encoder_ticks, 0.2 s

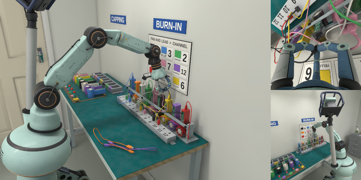R joints 3 30 74 -15 55 -23, 613 -92 190, 20 -24 -95, 88 47 7, 10, tips 0 -14 133, 11 6 130, -9 8 133. Torso joints 208. Base. Camera -134 -1077 683, 45 81 -37, 87 -49 -1
2086,2387,2888,1874,2672,1789,10,0,-14,133,11,6,130,-9,8,133,208,0,0,2048

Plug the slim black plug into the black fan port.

2080,2375,2912,1869,2661,1800,1,0,-11,131,12,7,130,-6,4,130,208,0,0,2048
